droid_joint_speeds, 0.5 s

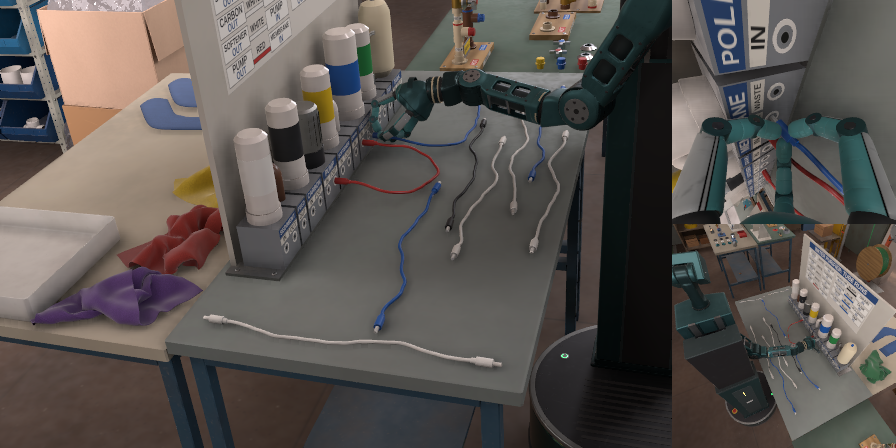R joints 110 22 74 68 -26 139, -5 -609 41, 34 -70 -63, 30 71 -63, 11, tips 0 -12 136, 13 7 137, -13 7 137. Torso joints 661. Base. Camera 1656 18 850, -79 -36 -50, -35 93 -12

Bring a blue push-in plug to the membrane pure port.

[-0.01, 0.02, -0.02, 0.01, 0.01, -0.01, 0.95, 0.000, 0.000, 0.000, -0.002, -0.002, -0.004, 0.004, -0.002, -0.003, 0.000, 0.000, 0.000, 0.000]
